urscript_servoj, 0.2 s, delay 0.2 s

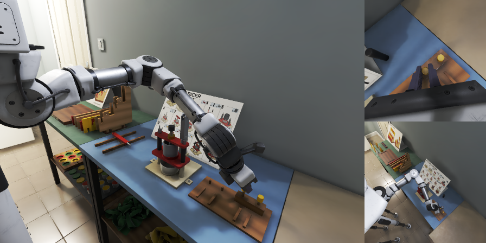R joints 9 98 109 113 -52 -66 -92, 540 -485 73, 42 -40 -82, -69 -72 0, 16. Torso joints 641. Base. Camera 66 -458 456, 85 37 -38, 42 -91 6
servoj([0.1526, 1.7140, 1.9015, 1.9779, -0.9098, -1.1489, -1.6035])
rq_move(217)
set_torso([0.641])
set_base([0.000, 0.000, 0.0000])

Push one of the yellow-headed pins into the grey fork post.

servoj([0.1833, 1.8224, 1.8624, 1.9201, -1.1932, -1.2335, -1.3150])
rq_move(255)
